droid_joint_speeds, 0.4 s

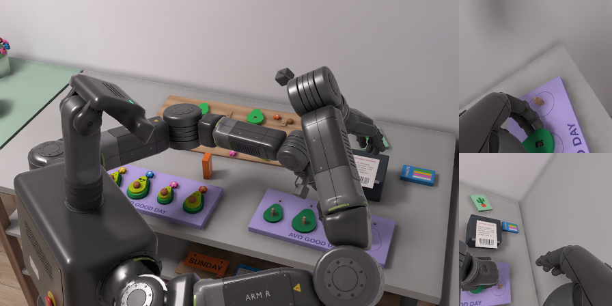R joints 122 40 -69 97 -100 103 -126, 519 -178 328, 0 0 -100, 100 0 0, 96, tips 15 -12 123, 21 106 124, 4 106 125, -13 107 122, -28 104 102. L joints 92 5 -80 74 65 -63 26, 583 -124 54, 0 0 -100, -71 70 0, 35, tips 15 -22 124, 24 -72 125, 6 -72 125, -10 -42 56, -22 -42 51. Torso joints 181. Base. Camera -122 -769 1034, 42 65 -63, 83 -56 -3

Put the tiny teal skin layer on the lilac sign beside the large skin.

[0.00, 0.00, 0.00, 0.00, 0.00, 0.00, 0.00, 0.00, 0.000, 0.000, 0.000, 0.000, 0.000, 0.000, 0.000, 0.000, 0.000, 0.000, 0.000, 0.000, 0.000, 0.000, 0.000, -0.05, 0.00, -0.02, -0.01, -0.04, 0.05, 0.00, 0.79, 0.000, 0.000, 0.000, 0.000, 0.000, 0.000, 0.000, 0.000, 0.000, 0.000, 0.000, 0.000, 0.000, 0.000, 0.000, 0.000, 0.000, 0.000, 0.000]
